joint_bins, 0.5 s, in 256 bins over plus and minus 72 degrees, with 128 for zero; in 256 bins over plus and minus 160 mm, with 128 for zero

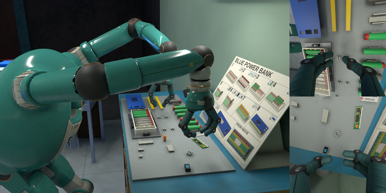R joints 122 68 -83 73 102 -94 2, 615 -293 100, 2 -2 -100, 87 49 1, 22, tips 0 -21 130, 12 19 131, -12 19 131. L joints 140 52 -105 93 -55 78 66, 488 75 70, -16 -1 -99, 98 11 -16, 22, tips 0 20 146, 12 -19 147, -12 -19 147. Torso joints 374. Base. Camera 512 -1047 481, -7 94 -32, 100 7 -2

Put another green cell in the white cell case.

128 128 128 128 128 128 128 46 128 128 128 128 128 128 128 128 128 132 132 108 115 130 114 207 44 128 128 128 128 128 128 128 128 128 128 128 128 128
